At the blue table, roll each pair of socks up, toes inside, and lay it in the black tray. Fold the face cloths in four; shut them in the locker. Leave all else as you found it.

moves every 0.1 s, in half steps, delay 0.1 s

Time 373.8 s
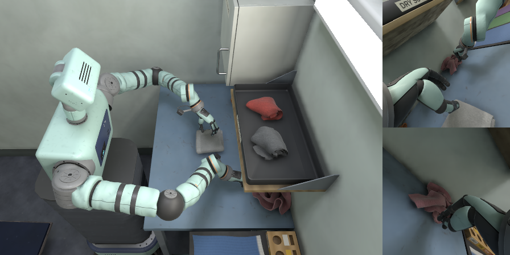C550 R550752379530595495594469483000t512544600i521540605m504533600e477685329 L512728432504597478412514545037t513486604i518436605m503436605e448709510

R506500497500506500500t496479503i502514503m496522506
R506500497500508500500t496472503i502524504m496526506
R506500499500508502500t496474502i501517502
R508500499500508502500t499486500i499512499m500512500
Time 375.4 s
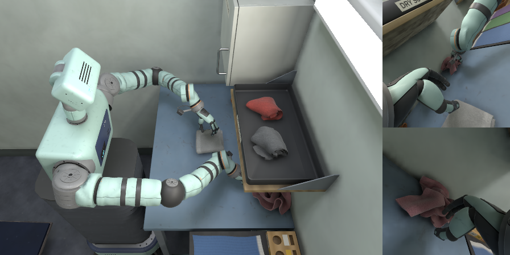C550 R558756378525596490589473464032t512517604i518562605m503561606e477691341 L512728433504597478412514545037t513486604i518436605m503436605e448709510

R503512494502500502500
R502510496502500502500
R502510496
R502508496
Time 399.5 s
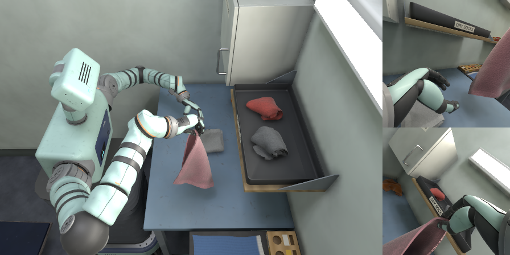C550 R500660379537591517583459537000t513530604i518541605m503539606e441632292 L495716435488557419401500514037t513486604i518436605m503436605e425715521

hold
hold
hold
hold
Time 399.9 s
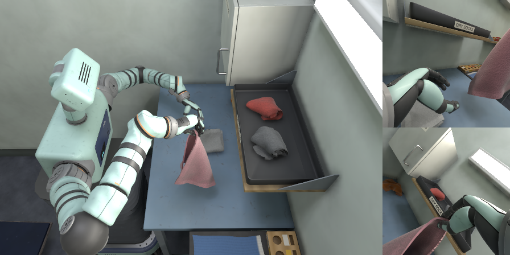C550 R500660379537591517583459537000t513530604i518541605m503539606e441632292 L495716435488557419401500514037t513486604i518436605m503436605e425715521

hold
hold
hold
hold
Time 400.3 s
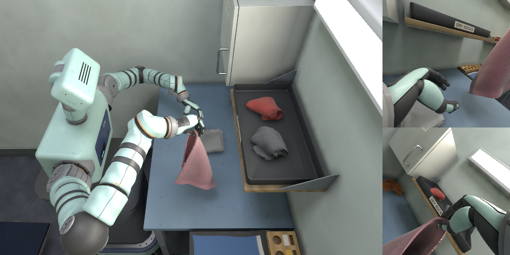C550 R500660379537591517583459537000t513530604i518541605m503539606e441632292 L495716435488557419401500514037t513486604i518436605m503436605e425715521

hold
hold
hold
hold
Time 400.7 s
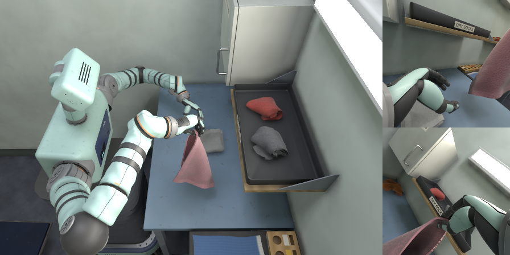C550 R500660379537591517583459537000t513530604i518541605m503539606e441632292 L495716435488557419401500514037t513486604i518436605m503436605e425715521

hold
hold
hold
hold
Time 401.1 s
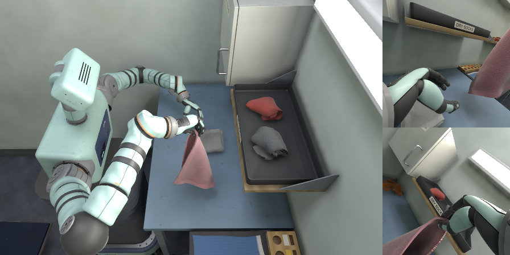C550 R500660379537591517583459537000t513530604i518541605m503539606e441632292 L495716435488557419401500514037t513486604i518436605m503436605e425715521

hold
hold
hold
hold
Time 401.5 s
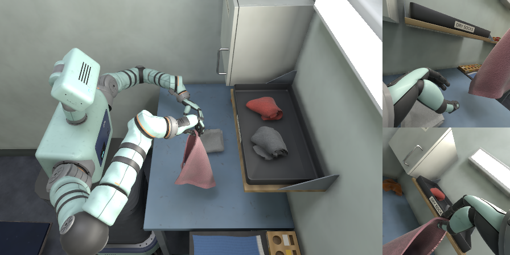C550 R500660379537591517583459537000t513530604i518541605m503539606e441632292 L495716435488557419401500514037t513486604i518436605m503436605e425715521

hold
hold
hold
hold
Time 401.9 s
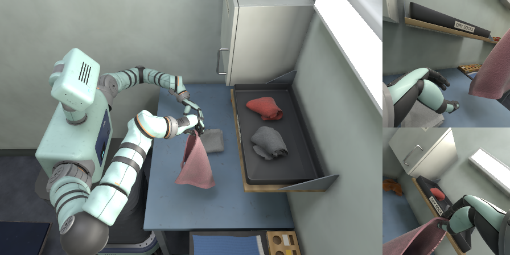C550 R500660379537591517583459537000t513530604i518541605m503539606e441632292 L495716435488557419401500514037t513486604i518436605m503436605e425715521

R498496498501504506500
R498498498501508512500
R500498498500510516500
R500498498500508516500
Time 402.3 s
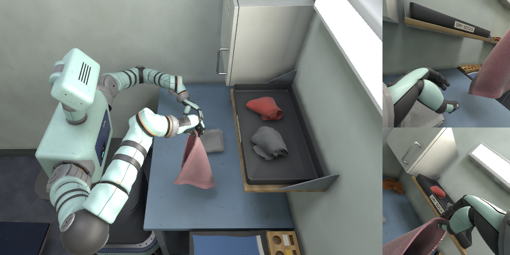C550 R500660379532593516587464533000t513530604i518541605m503539606e441632293 L495716435488557419401500514037t513486604i518436605m503436605e425715521

R500498498502508516500
R500498498502510516500
R500496498501510514500
R500496498501508514500
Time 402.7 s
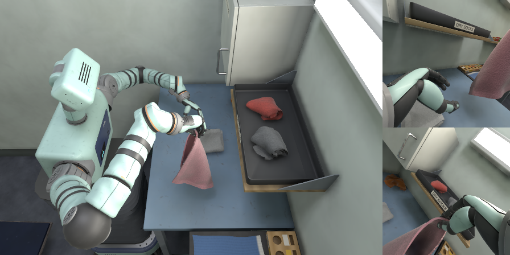C550 R501661379521597515593476527000t513531604i518541605m503539606e442630295 L495716435488557419401500514037t513486604i518436605m503436605e425715521

R500498498500508516500
R500500496500510516500
R500498496502510516500
R500496498503508514500
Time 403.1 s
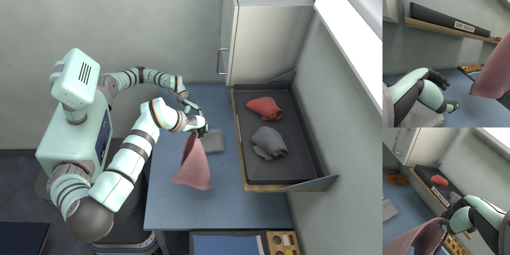C550 R501661378510598515597487520000t513531604i518541605m503539606e443628298 L495716435488557419401500514037t513486604i518436605m503436605e425715521

R500498498501508514500
R500498498500510516500
R500498496500510516500
R500500496502508516500
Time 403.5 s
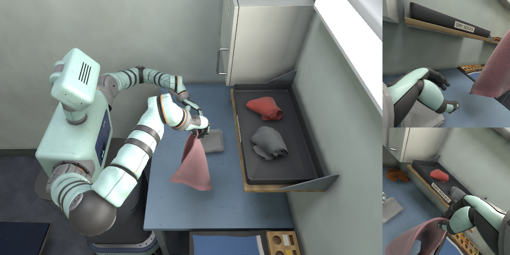C550 R501661378499599516599499513000t513531604i518541605m503539606e445627301 L495716435488557419401500514037t513486604i518436605m503436605e425715521

R500500496502508516500
R500498496501510514500
R498498498501510514500
R498498498500508516500
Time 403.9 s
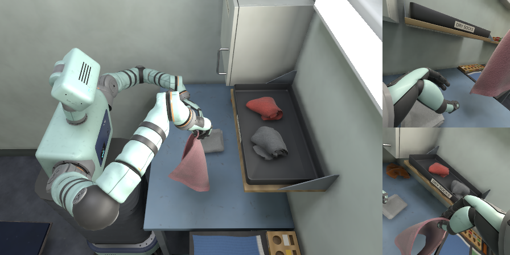C550 R501662377488598517599511506000t513531604i518541605m503539606e446626303 L495716435488557419401500514037t513486604i518436605m503436605e425715521

R500498496502508516500
R500500496502508516500
R500500496500510516500
R500498496501510514500
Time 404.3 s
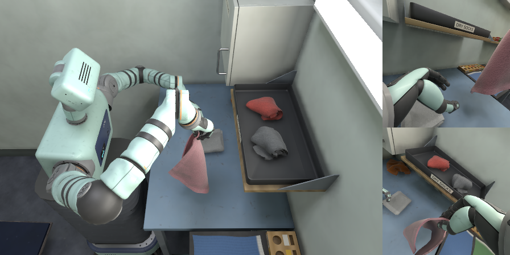C550 R502662377477595520597524500000t513531604i518541605m503538606e447625306 L495716435488557419401500514037t513486604i518436605m503436605e425715521

R500498498501508514500
R500500498500508516500
R500500496502510516500
R500500496502510516500
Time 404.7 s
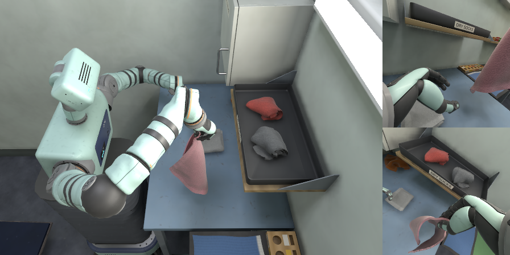C550 R502662377467592522593535493000t513531604i518541605m503538606e449625309 L495716435488557419401500514037t513486604i518436605m503436605e425715521

R498500496501508514500
R498498496501508514500
hold
hold
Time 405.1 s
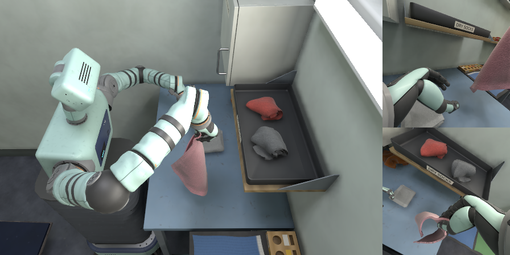C550 R502663377458587525588546488000t513531604i518541605m503538606e451625311 L495716435488557419401500514037t513486604i518436605m503436605e425715521

hold
hold
hold
R498498498
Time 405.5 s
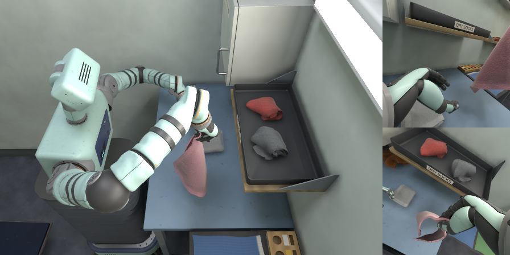C550 R502663377458587525588546488000t513531604i518541605m503538606e451625312 L495716435488557419401500514037t513486604i518436605m503436605e425715521

hold
hold
hold
hold
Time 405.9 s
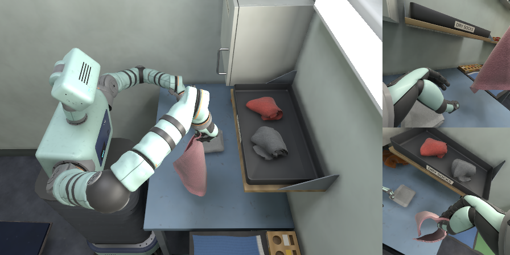C550 R502663377458587525588546488000t513531604i518541605m503538606e451625311 L495716435488557419401500514037t513486604i518436605m503436605e425715521

hold
hold
hold
hold
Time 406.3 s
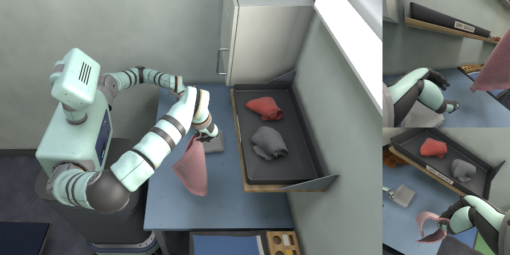C550 R502663377458587525588546488000t513531604i518541605m503538606e451625311 L495716435488557419401500514037t513486604i518436605m503436605e425715521

hold
hold
hold
R498496496502508500500
R499496492502514498500
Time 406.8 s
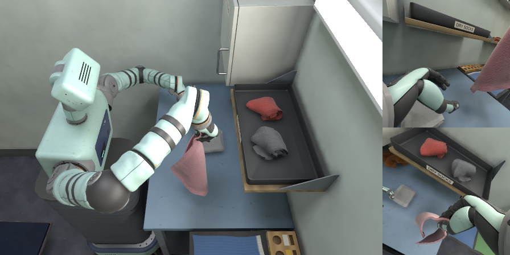C550 R502663377458587525588546488000t513531604i518541605m503538606e451625311 L495716435488557419401500514037t513486604i518436605m503436605e425715521

R499498490502516498500
R497498490502516498500e490492497
R499498492502518498500
R499496492500518498500
